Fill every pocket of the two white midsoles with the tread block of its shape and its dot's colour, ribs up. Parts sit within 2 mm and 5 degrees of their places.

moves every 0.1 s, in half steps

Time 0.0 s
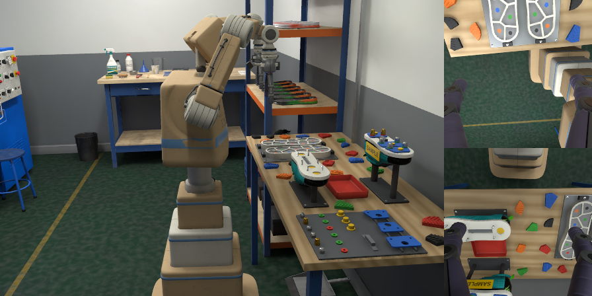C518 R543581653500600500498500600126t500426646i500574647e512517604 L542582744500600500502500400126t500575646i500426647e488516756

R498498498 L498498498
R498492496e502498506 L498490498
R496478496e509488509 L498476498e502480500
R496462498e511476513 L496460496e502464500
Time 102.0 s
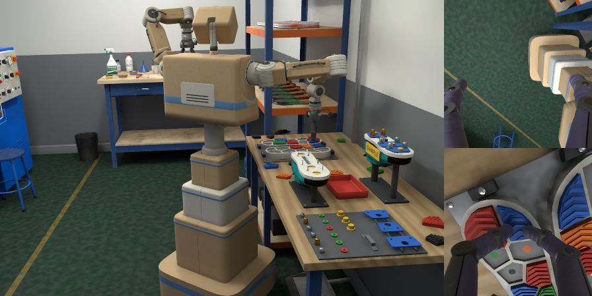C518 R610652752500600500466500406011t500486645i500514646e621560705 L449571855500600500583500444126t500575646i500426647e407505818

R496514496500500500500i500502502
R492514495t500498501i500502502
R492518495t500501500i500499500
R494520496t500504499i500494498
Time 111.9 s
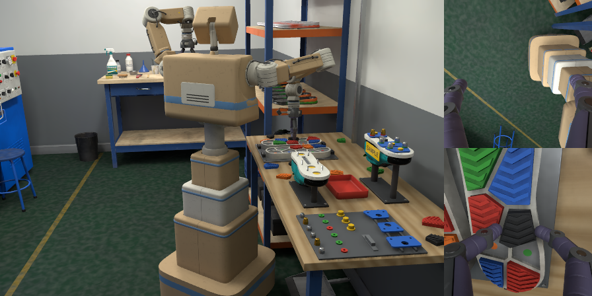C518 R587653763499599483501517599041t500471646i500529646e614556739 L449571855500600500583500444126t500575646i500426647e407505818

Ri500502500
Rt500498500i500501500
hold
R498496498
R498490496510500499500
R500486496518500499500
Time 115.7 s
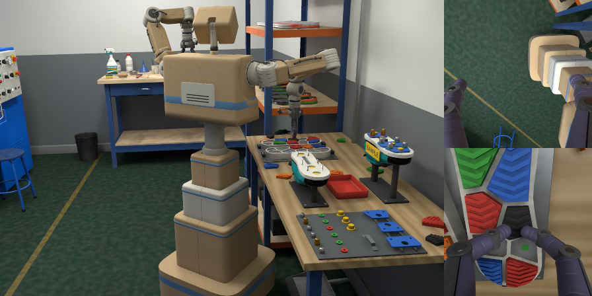C518 R587652763500600499501501600011t500483644i500511644e618555728 L449571855500600500583500444126t500575646i500426647e407505818

R571484517t500488501
R602490526e504494476
R619494531i500503500e501496490
R625496533e498498506
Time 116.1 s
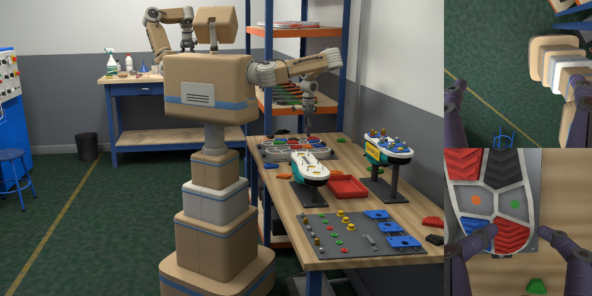C518 R608649769499600500501500600049t500467646i500532647e619554723 L449571854500600500583500444126t500575646i500426647e407505818

R623498533502498498500
R621498533
R619502531
R615508529500500498500
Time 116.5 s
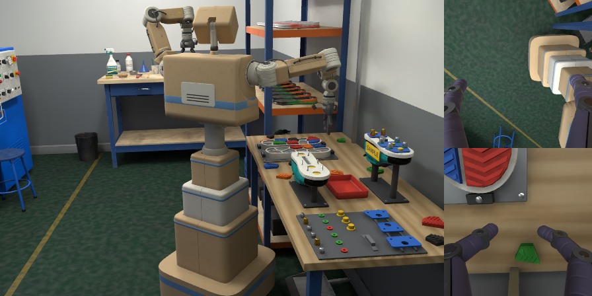C518 R632649775499600500500500600050t500467646i500533646e617556730 L449571854500600500583500444126t500575646i500426647e407505818

R598518527e471554588
R570530521e466566585
R537536509e471560560
R510532505
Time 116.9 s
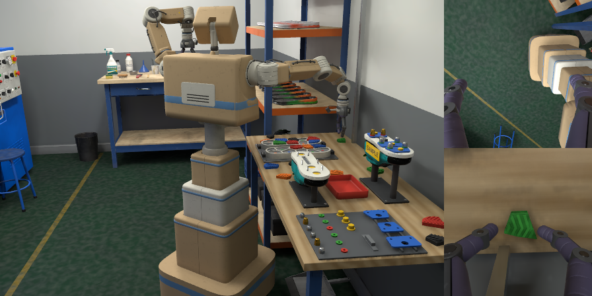C518 R651656780499600500500500600050t500466646i500533646e611567746 L449571855500600500583500444126t500575646i500426647e407505818

R498520500
hold
hold
R496498498
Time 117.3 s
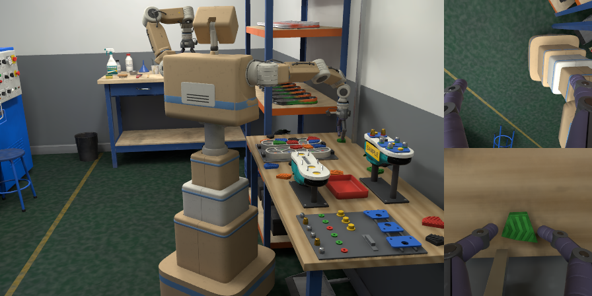C518 R652659781500600500500500600050t500466646i500533646e610570747 L449571854500600500583500444126t500575646i500426647e407505818

hold
hold
hold
R494498496
hold
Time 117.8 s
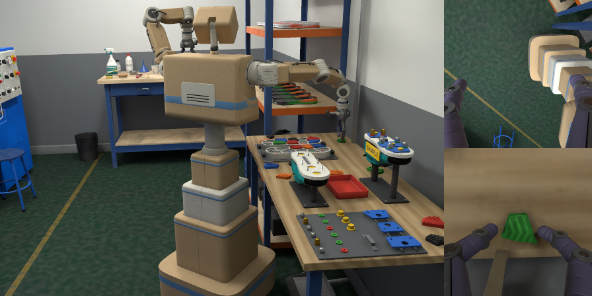C518 R651659781500600500500500600050t500466646i500533646e611570747 L449571854500600500583500444126t500575646i500426647e407505818

hold
R498496496
hold
R496502496500498500500t500505500i500495500
R496510496500496498500
R496516496t500505500i500495500
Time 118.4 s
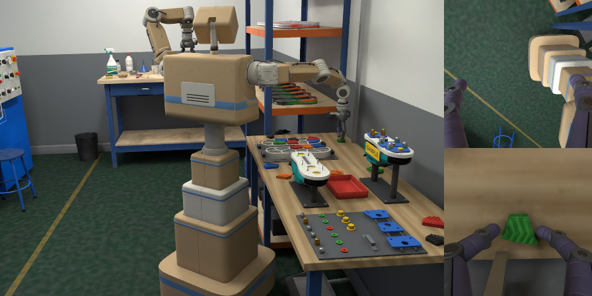C518 R651660780500600500499500600043t500470646i500530647e611570746 L449571855500600500583500444126t500575646i500426647e407505818

R496516496502498500500t500505500i500495500
R496510498t500505500i500495500
Rt500505500i500495500
Rt500501500i500499500
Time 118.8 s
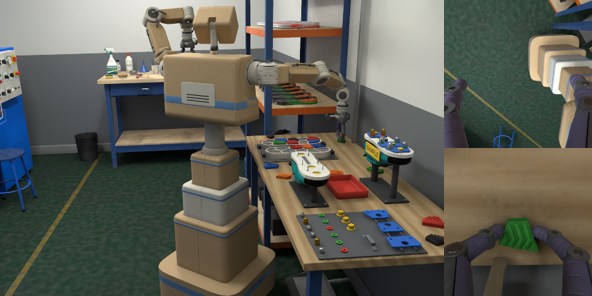C518 R651663780500600501498499600034t500475647i500525647e611572746 L449571854500600500583500444126t500575646i500426647e407505818

Rt500504499i500496499
Rt500507497i500491497
Rt500509497i500488496
Ri500487497
R496488496t500508498
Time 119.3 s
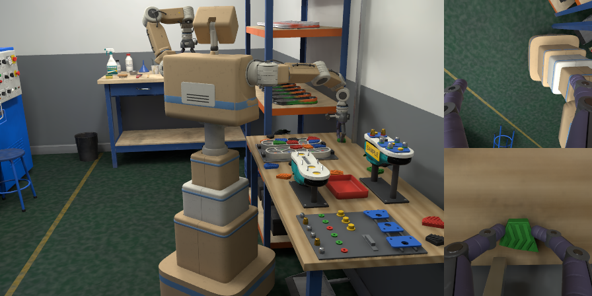C518 R651663781500600501498499600031t500476646i500524646e611572746 L449571855500600500583500444126t500575646i500426647e407505818

R496474496i500488497
R483460493i500487496
R463452491t500509498
R451448490
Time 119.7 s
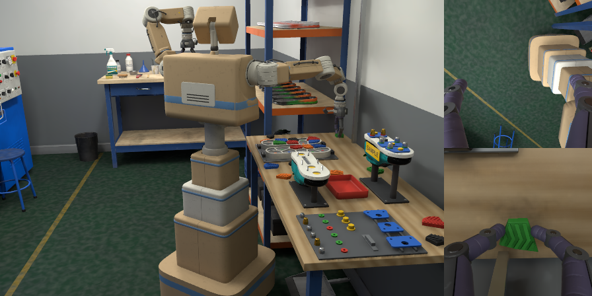C518 R647654780501600501498499600031t500476646i500524646e614565740 L449571854500600500583500444126t500575646i500426647e407505818

R449452490
R455460491
R465470493
R477480494
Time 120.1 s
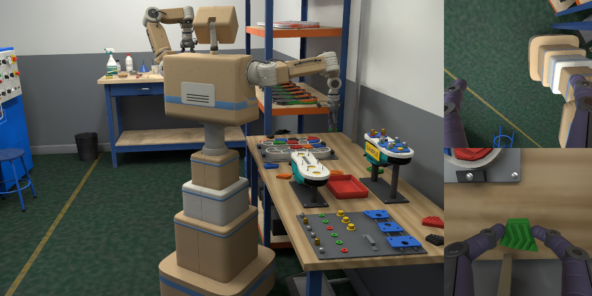C518 R638647778501600501498499600031t500476646i500524646e617559732 L449571854500600500583500444126t500575646i500426647e407505818

hold
hold
hold
hold
B500500499
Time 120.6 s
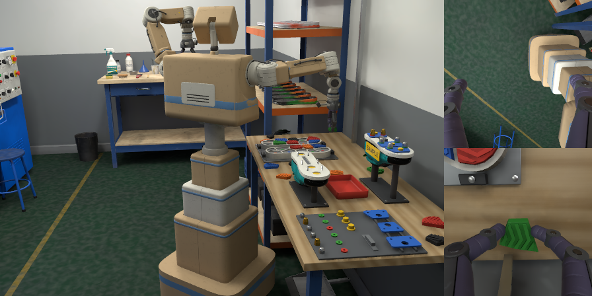C518 R638647778500600501498499600031t500476646i500524646e617558731 L449571854500600500583500444126t500575646i500426647e407505818

B499503492
B496507479
B494512463
B492517450
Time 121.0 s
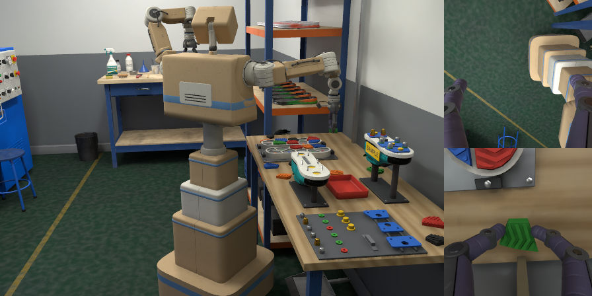C518 R637647769500600501504499600031t500476646i500524646e613558723 L453571857500600500579500439126t500575646i500426647e408505823

B490521440
B489524433
B489525429
B489524430
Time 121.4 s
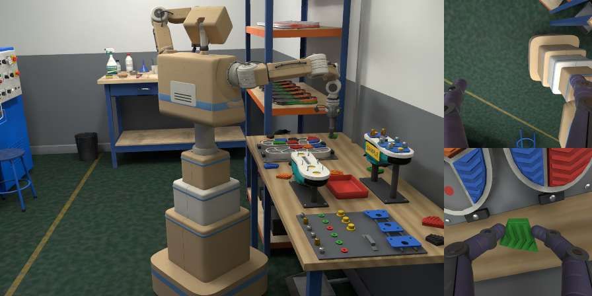C518 R628647741500600501523499597031t500476646i500524646e596558701 L465571863500600500566500425126t500575646i500426647e415505839

B490522435
B491520442
B492516452
B494511466
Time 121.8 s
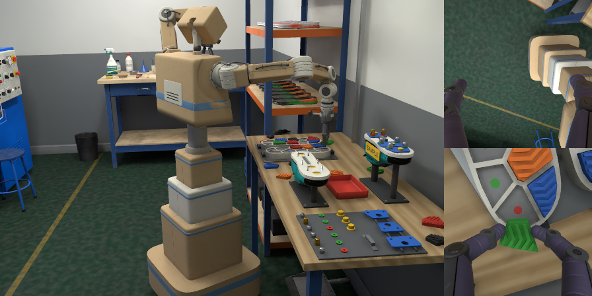C518 R616647718501600501540499592031t500476646i500524646e578559684 L477571867500600500552500414126t500575646i500426647e424505852

B497506482
hold
hold
hold
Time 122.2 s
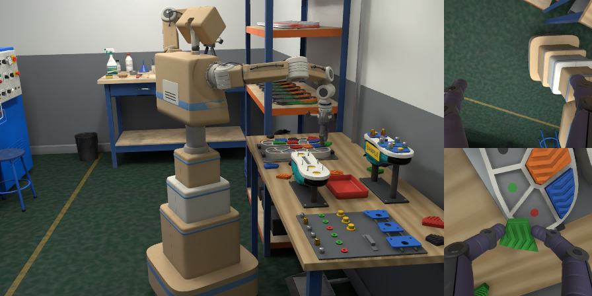C518 R614647714500600501543499590031t500476646i500524646e574559682 L480571868500600500549500413126t500575646i500426647e426505854

hold
hold
hold
hold
